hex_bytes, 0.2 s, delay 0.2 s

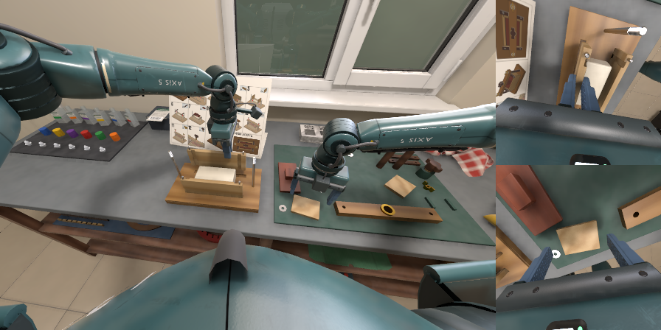R 185 411 274, -1 100 0, 94 1 -34, 95. L -62 348 389, 0 100 1, -12 1 -99, 11. Base. Camera 481, 0 72 69, 100 0 0

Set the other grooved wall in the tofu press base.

80080080080080080022180C7FE8A57F87C07F8FFE800800800
